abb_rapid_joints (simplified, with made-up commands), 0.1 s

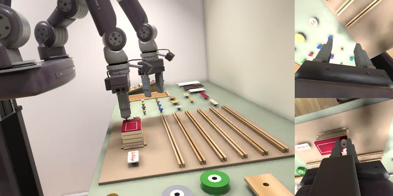R joints -9 4 62 99 0 15 -166, 334 -144 89, 0 0 -100, 7 100 0, 17. L joints -23 55 -10 109 0 26 151, 446 30 104, 0 0 -100, -78 -62 0, 57. Torso joints 752. Base. Camera 369 -836 292, 5 97 -23, 99 -9 -12
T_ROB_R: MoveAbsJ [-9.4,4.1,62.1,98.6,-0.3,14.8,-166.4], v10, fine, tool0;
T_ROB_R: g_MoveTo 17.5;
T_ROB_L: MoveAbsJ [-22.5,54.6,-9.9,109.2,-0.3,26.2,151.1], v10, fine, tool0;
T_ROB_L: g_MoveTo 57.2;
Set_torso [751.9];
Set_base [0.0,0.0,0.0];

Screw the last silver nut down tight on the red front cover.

T_ROB_R: MoveAbsJ [-9.5,5.3,62.7,97.8,-0.4,13.9,-166.2], v50, fine, tool0;
T_ROB_R: g_MoveTo 0.5;
Set_base [0.1,0.0,0.0];
